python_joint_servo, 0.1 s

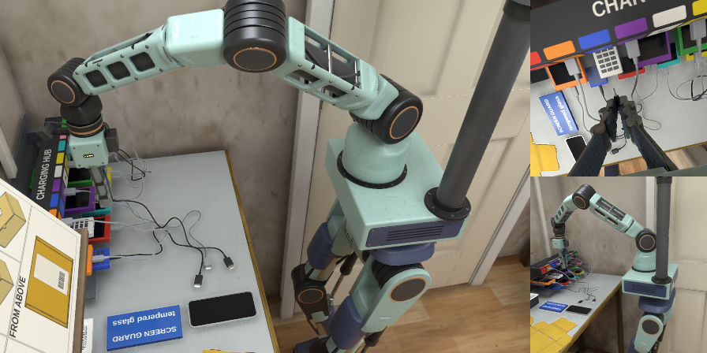R joints -23 49 -43 83 35 62 -29, 598 -42 186, -1 -1 -100, 3 -100 0, 7. Torso joints 434. Base. Camera 416 746 929, -15 -73 -67, -98 17 3
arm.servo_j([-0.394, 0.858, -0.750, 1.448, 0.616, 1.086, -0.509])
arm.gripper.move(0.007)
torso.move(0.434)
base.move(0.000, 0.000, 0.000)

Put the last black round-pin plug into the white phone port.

arm.servo_j([-0.385, 0.919, -0.725, 1.465, 0.670, 1.014, -0.543])
arm.gripper.move(0.000)
